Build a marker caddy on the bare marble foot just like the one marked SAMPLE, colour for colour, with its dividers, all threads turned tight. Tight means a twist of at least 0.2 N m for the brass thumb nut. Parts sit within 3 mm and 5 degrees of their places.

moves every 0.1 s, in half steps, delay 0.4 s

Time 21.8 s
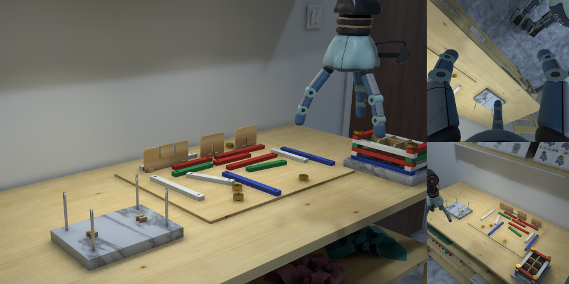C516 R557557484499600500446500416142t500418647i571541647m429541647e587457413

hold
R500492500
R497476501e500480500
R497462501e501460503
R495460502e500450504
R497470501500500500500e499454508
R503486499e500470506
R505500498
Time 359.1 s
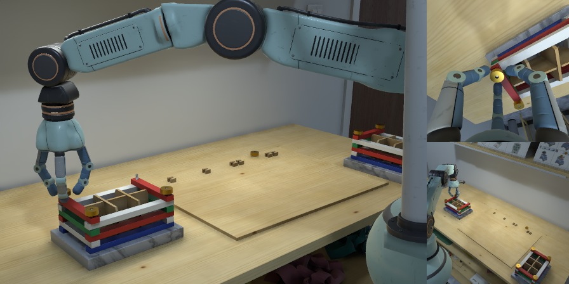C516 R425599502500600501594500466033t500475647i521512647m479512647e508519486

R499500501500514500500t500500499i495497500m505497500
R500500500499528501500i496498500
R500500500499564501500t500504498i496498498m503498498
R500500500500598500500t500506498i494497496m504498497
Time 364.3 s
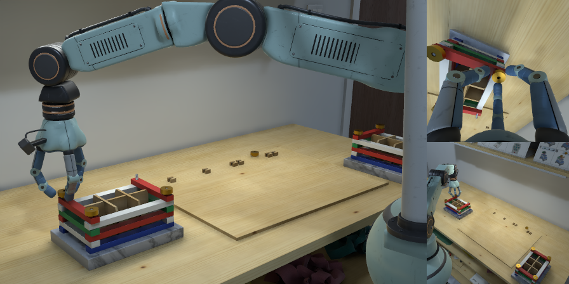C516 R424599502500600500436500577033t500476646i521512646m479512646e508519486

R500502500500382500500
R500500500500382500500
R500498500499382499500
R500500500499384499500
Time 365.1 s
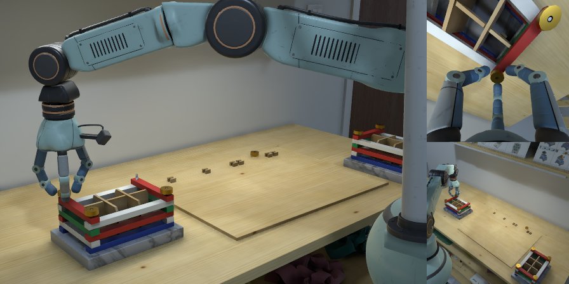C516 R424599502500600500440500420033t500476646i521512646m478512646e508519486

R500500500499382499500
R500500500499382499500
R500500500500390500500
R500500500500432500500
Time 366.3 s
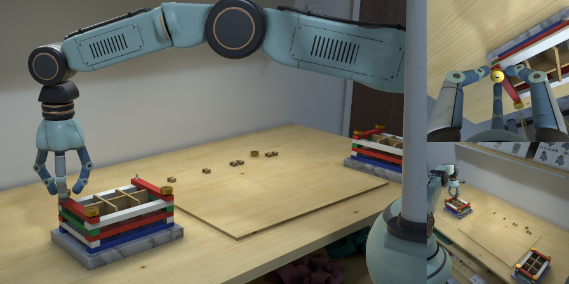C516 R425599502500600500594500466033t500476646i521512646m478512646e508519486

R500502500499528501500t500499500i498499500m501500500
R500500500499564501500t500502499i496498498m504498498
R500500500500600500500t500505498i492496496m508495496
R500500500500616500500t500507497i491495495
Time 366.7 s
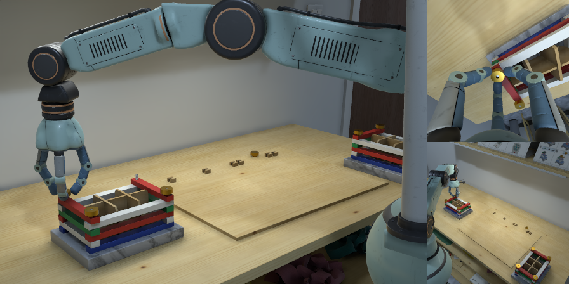C516 R424599502500600500592500461024t500479646i517510647m483509646e508520486

R500500500500618500500t500508497i491495496m508492496
R500500500500616500500t500508497i490495496m509491495
R500500500501618499500i490495495
R500500500501618499500t500508496m509490494
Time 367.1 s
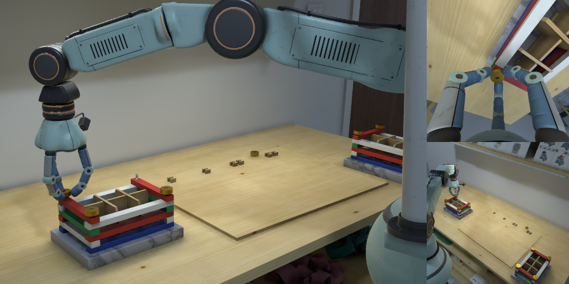C516 R424599502500600500558500419022t500480646i516509646m485510646e508519487

R501500501500620500500i491496495
R501500501500618500500
R501500501500618500500
R501500501500618500500
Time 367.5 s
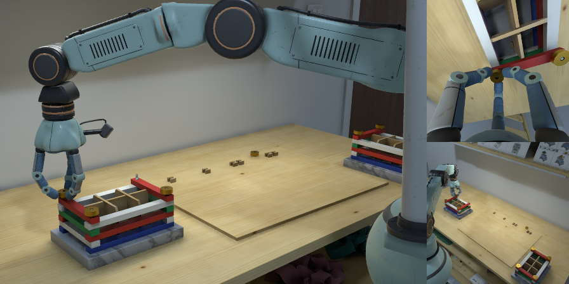C516 R424599502500600500473500404021t500480646i515509646m485510646e508519487

R501500501500616500500
R503500500500618500500i492494496m509489494
R503500500500620500500
R503500500500618500500
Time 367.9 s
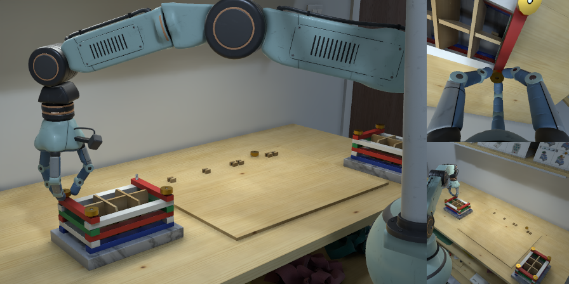C516 R424599502499600500408499460021t500481645i514509645m485510646e508519487

R503500500500616500500
R501500499500618500500
R501500499500618500500
R503500497500618500500
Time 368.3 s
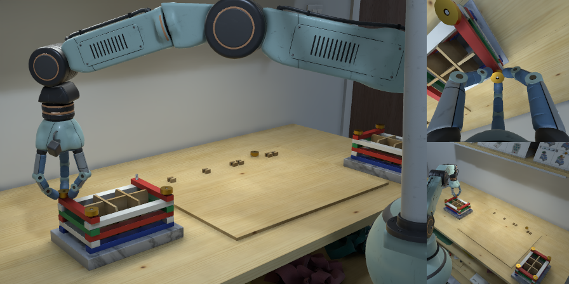C516 R424599502499600500418499557021t500481645i515509646m485510646e508519487

R503500497500616500500
R500500497500618500500
R500500497500618500500
R500500497500618500500
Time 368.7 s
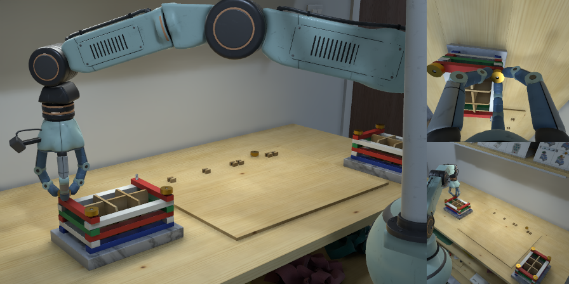C516 R424599503500600500493500600021t500481645i516509646m485510646e508519487

R500500497500618500500
R500500497500618500500
R500500497500610500500t500508497i491496496m509488494
R499500499500568500500
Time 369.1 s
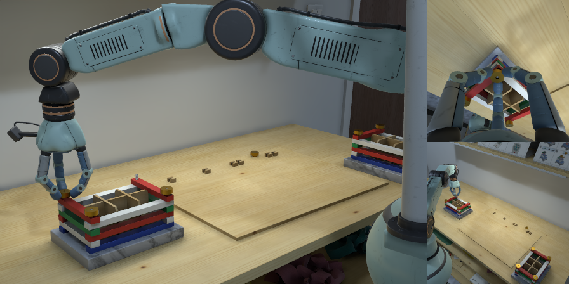C516 R424599503500600500565500576021t500480645i516509646m485509646e508520487

hold
R499500499
hold
Rt500506498i493497497m507493496
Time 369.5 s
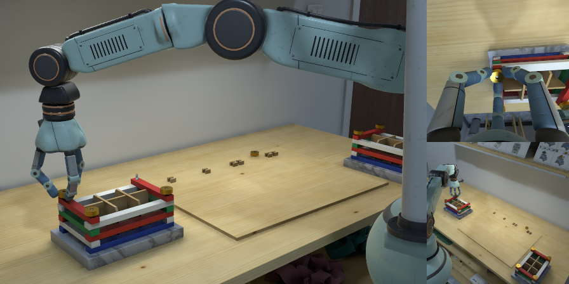C516 R424599502500600500600500504021t500480645i516509646m485509646e508520487

R499498499500488500500t500502499i498499499m503499499
R499498499500472500500t500499500i501500500m500502500
R499498499500436500500t500497500i503501500m498503500
R499498499500400500500t500496500m498503500
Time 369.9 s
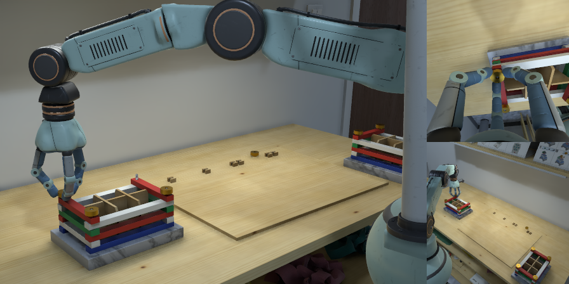C516 R424599502500600500600500500021t500480646i515509646m483506646e508520487

R499498499499384501500t500498500
R500500500499382501500
R501500501500384500500
R500500500500382500500
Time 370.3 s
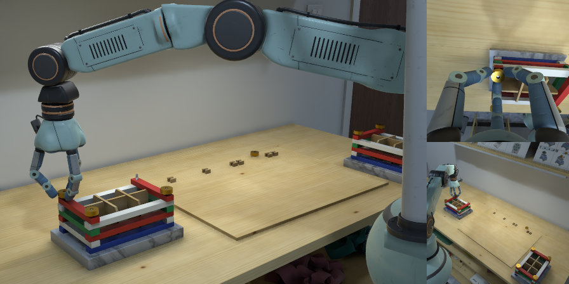C516 R424599502500600500594500535025t500479646i518511646m482509646e508520486

R499500499500382500500
R500500500500382500500t500499500i502501500m498501500
R500500500500382500500m498502500
R500500500500382500500
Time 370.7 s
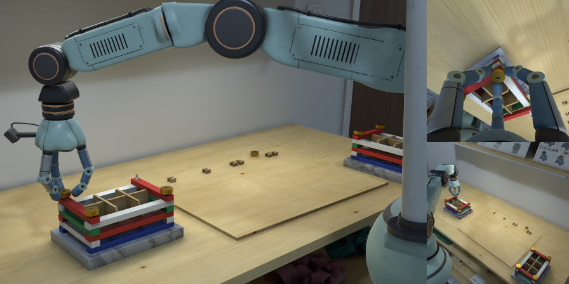C516 R424599502500600500531500595028t500477646i519511646m481510646e508519486

R500500500500382500500i502501500
R500500500500382500500t500499501
R500500500501382499500
R500500500501384499500
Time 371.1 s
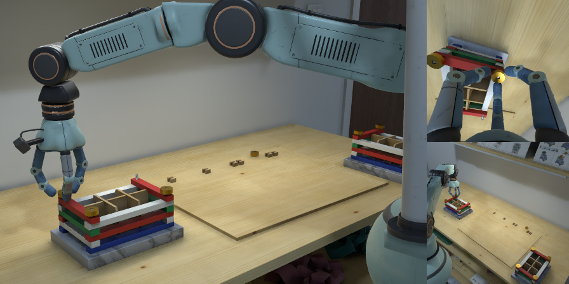C516 R424599502499600500446499584031t500476646i520512646m479511646e508519486

R500500500499384499500
R501500501499382499500
R500500500500380500500
R500500500500382500500
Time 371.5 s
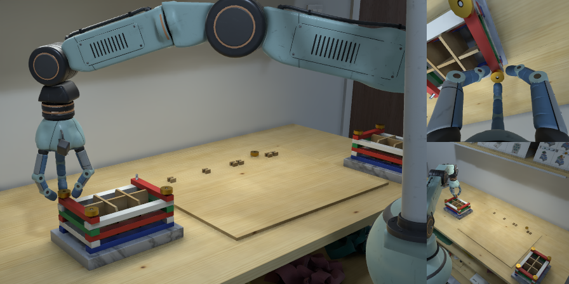C516 R424599502499600501400499509033t500475647i521512646m479512646e508518486

R500500500500382500500
R500500500500382500500
R500500500500384500500
R500500500501384499500
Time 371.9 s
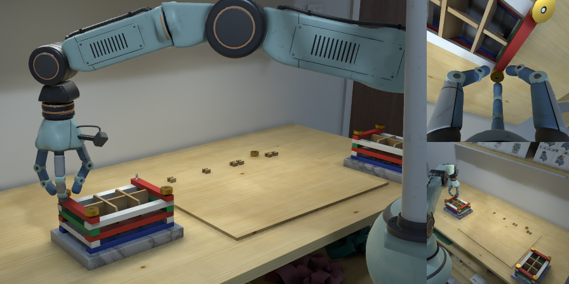C516 R424599502499600500439499421033t500475647i522512646m479512646e508519487

R500500500501380499500
R500500500500382500500
R500500500500382500500
R500500500500390500500
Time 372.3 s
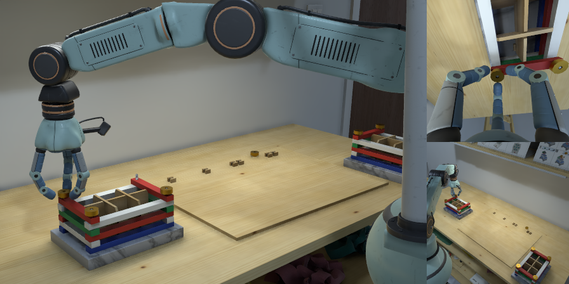C516 R424599502499600500513500401033t500475647i522512646m479512646e508519487

R500500500500432500500
R500500500500476500500
hold
hold
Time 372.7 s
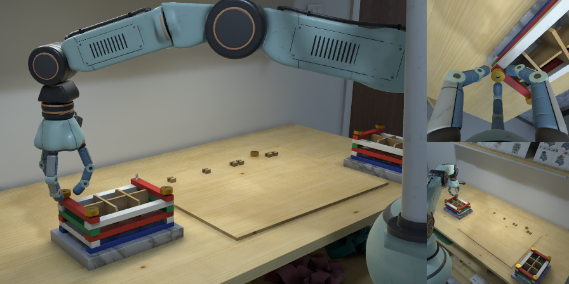C516 R424599502500600500585501448033t500475647i522512646m479512646e508519486

R500500500500502500500t500505500i496498500m504498500
R500500500500504500500i492496500
R500500500500506500500t500505500i497498500
R501502501500514500500t500505500i496498500m504498500
